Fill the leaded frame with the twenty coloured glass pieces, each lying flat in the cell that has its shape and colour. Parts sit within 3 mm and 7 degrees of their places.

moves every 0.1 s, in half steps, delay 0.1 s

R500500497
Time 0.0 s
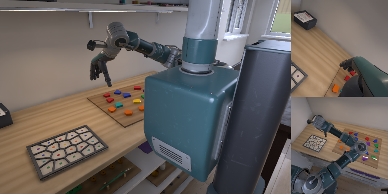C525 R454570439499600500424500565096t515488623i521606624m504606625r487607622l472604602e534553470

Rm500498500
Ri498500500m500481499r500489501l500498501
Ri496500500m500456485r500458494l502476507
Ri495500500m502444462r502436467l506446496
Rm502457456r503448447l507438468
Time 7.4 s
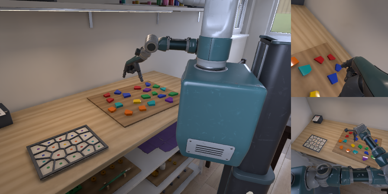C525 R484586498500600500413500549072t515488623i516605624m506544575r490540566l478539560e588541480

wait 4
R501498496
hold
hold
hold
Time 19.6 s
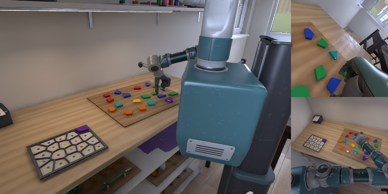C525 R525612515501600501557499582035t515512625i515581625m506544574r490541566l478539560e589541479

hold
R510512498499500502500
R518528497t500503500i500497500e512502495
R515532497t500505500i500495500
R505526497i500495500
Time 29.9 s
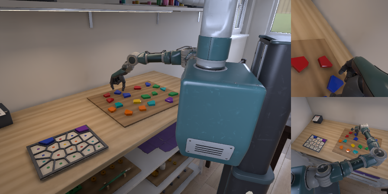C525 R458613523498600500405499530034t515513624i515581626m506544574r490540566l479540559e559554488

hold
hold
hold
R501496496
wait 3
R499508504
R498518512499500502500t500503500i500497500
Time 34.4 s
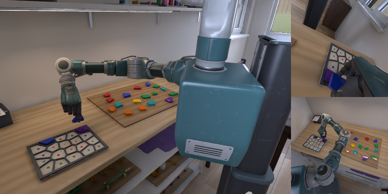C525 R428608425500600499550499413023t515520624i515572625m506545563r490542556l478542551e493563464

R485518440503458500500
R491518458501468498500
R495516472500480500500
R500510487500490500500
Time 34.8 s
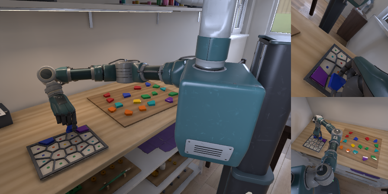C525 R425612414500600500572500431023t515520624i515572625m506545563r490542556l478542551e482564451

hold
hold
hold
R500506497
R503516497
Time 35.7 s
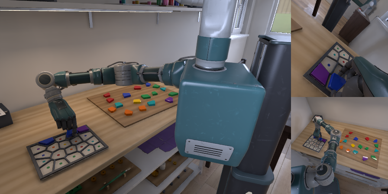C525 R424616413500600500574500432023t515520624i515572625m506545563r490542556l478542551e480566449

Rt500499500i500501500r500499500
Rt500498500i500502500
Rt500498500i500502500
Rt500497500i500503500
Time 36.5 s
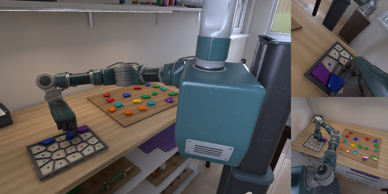C525 R424617413500600500574500432029t515516624i515577626m506543566r490541558l478541553e481567449

R501486498m500501505
R501464498r500500502l500500502
R511450515502502501500t500497500i500503500r500500502
R529454543500506500500e528476547
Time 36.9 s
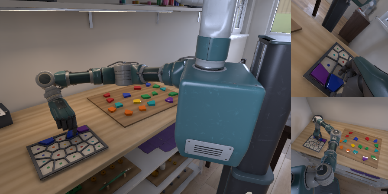C525 R424614413500600500574500432029t515516624i515577626m506544573r490540564l478540557e480565449

R546466570500510500500i500503500l501500501
R555480587500512500500
R558492593498514499500
R558496593498514499500l500499501
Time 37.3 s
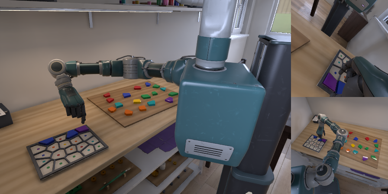C525 R432607427500600500569501428034t515513624i515580626m506544574r490540566l479540559e490562462

R560498594498512499500e572496557
R558498596500512500500e571490552
R558500596501512498500e568490544
R560500594501512498500
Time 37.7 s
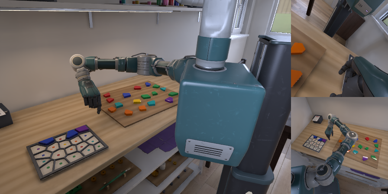C525 R445606447499600499562500421034t515513624i515580626m506544574r490540566l479539559e506561475

R560502594500512497500
R558504596498512499500
R553508589500512500500
R550514578501510498500
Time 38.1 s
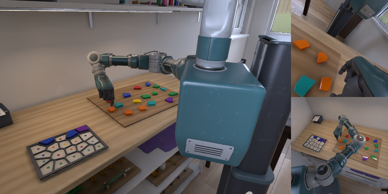C525 R457607468500600498555499416034t515513624i515580626m506544574r490540566l479539559e520560482

R538516558501508498500
R526516537500506500500
R515512520
hold
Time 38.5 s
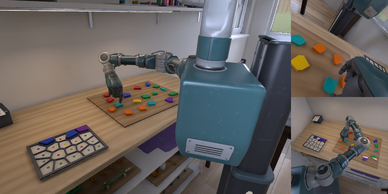C525 R465611482500600498549498413034t515513624i515580626m506544574r490540566l479539559e527561485

hold
R503498497
hold
R499506494
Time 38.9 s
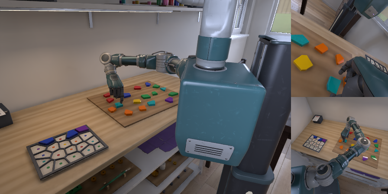C525 R466611483500600498549498413034t515513624i515580626m506544574r490540566l479539559e528561485

R496520486
R496528486500500503500t500505500i500495500e493504499
R499528492
R503520497i500495500
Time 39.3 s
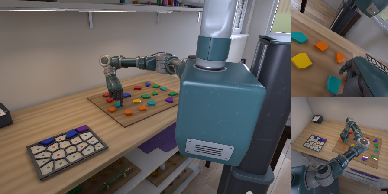C525 R465615481500600498549499413033t515514624i515580626m506544574r490540566l479539559e527562485

R503512497t500504500i500495500
Rt500504500i500494500
Ri500494500
Rt500499500i500497500
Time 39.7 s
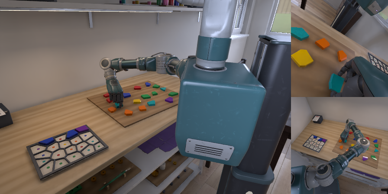C525 R465618481499600498549499413025t515519624i515573626m506544574r490540566l479539559e528562484

Rt500503500i500495499
Rt501508499i501491498m500500497r500500497l501501498
R501486498t501511498i501490498
R501462498t501512498i501490498m500500497r500500497l501501497
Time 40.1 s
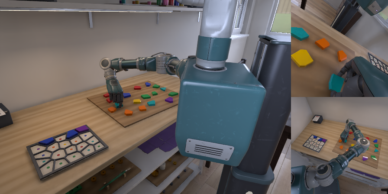C525 R465618481499600498549499413023t515519624i515571625m506544573r490540565l479539558e528562484

R501450490500510500500i501490498m500500497r500500497l501500497
R498454477500526500500m500500497r500500497
R495466465500542500500m500500497r500500497l500500498
R492480454500552500500m500500497r500500497l500500498
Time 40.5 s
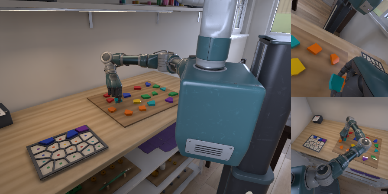C525 R464609478499600498538499407022t515520624i515571625m507544569r490540561l479540555e530560485

R490488447500556500500
R489492444499556502500m500500497r500501497l500501498
R491494443499556502500
R492496444499556502500m500500497l500501498e546484507
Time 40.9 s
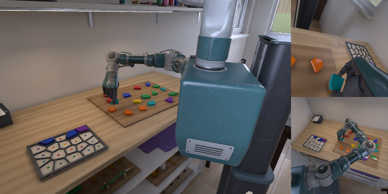C525 R462607468499600499498499400022t515520624i515571625m507544565r490541558l479540553e538559487

R492498444499556502500
R491498443499556502500t500511498m500501498r500501499l500501499
R491498443500556500500
R489498444502556501500
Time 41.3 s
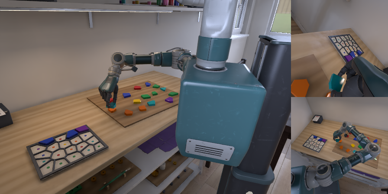C525 R460606456499600499459498409023t515520624i515571625m507544563r490541557l478541551e547557488

R489500444502556501500r499501499
R492500444499554502500
R491498443499554502500
R491498443500556500500
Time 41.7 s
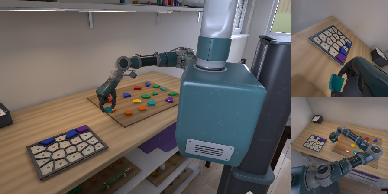C525 R458607445499600499426499433023t515520624i515571625m507545562r490542556l478542551e552555489

R491498443500556500500
R491498443500556500500
R491498443500556500500
R489498441500556500500
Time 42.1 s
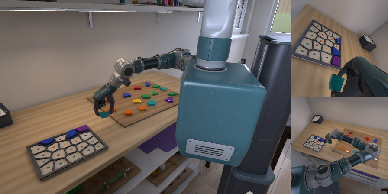C525 R456607433499600500405499467023t515520624i515571625m507545562r490542556l478542551e548557488

R488500443500556500500
R489502444500556500500e418522483
R489504444500556500500e407524474
R489504444502556501500e397528464
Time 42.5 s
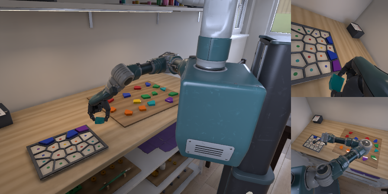C525 R453607422500600500400500508023t515520624i515571625m507545562r490542556l478542551e533561486

R491508443500556500500e395532454
R492510444500556500500
R493514450501554498500
R495518456501546498500e422524443
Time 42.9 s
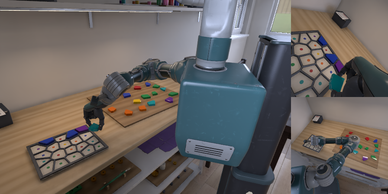C525 R451609411499600499411500546023t515520624i515571625m507545562r490542556l478542551e511568476

R496518468501536498500e442508454
R498512477501526498500e460498469
R500508487501516498500e477498481
Re492498494
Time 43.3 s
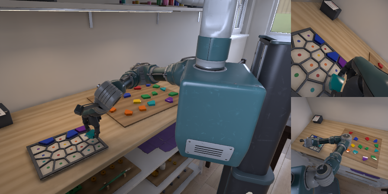C525 R450612405500600500425500566023t515520624i515571625m507545562r490542556l478542551e497571466

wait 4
R500500497
hold
hold
R501500498
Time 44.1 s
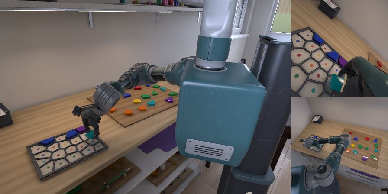C525 R450613405500600500426500567023t515520624i515571625m507545562r490542556l478542551e496571465

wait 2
R502510501e505496507
R502520501e505494507
R502524501e503494505
R501520498t500508499i501492499e502494504
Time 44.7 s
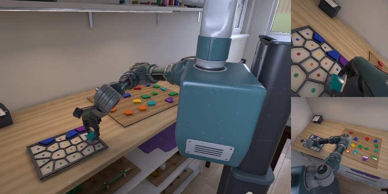C525 R450615405500600500426500567023t515520624i515571625m507545562r490542556l478542551e497570466

R501512498t500503500i500497500e502496504
R501504498t500499500i500501500
Rt500499500i500501500
Rt500498500i500502500
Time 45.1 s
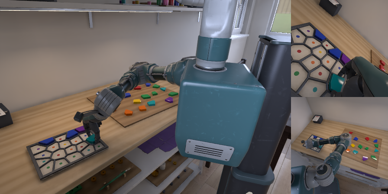C525 R450618405500600500426500567024t514519624i514572626m507545562r490542556l478542551e497570466

Rt500498500i500502500
Rt500496500i500504500
Rt500498500i500504500m500499502r500499502l500499501
Rm500499506r500499504l501498503
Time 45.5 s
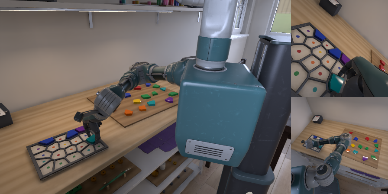C525 R450618405500600500426500567028t514517624i514574626m507545562r490542556l478542551e497570466

R500496497l501498506
R500478497m500500506r500499507l500500504e495474503
R502460501t501499500i501502500m500500506r500499505l500500502e495454509
R505450525500498500500m500500505r500499505l500500502e518452525
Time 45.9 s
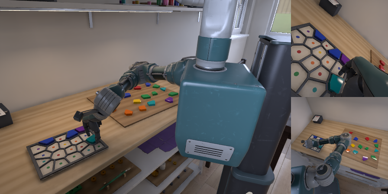C525 R450617405500600500426500567030t514515624i514577626m507544569r490541561l478540556e496568466

R509454552500496500500m500500504e548462545
R514468577500494500500e576472558
R514482592500494500500l500500502e598476566
R514492598500494500500e609480563
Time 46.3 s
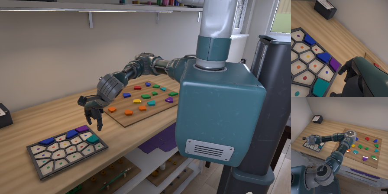C525 R451608415500600500424500566032t515515624i515579626m507544574r490540566l478540558e505559474

R514496598502492501500l501500501e611486548
R516498597502492501500e612484541
R516502599502494501500
R516506599500494500500
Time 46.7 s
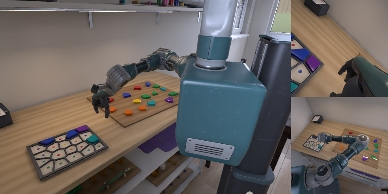C525 R454607437500600500421500561032t515515624i515579626m507544574r490540566l479540559e527555485

R516506597500494500500
R513512587502494501500
R511514571502494501500
R509514549
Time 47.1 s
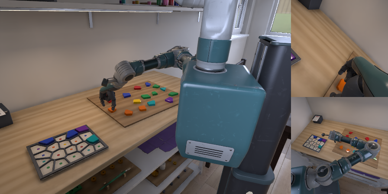C525 R457609457499600500418499558032t515515624i515579626m507544574r490540566l479540559e547554489

R506514531502498501500
R504508514
hold
R501498498500500500500
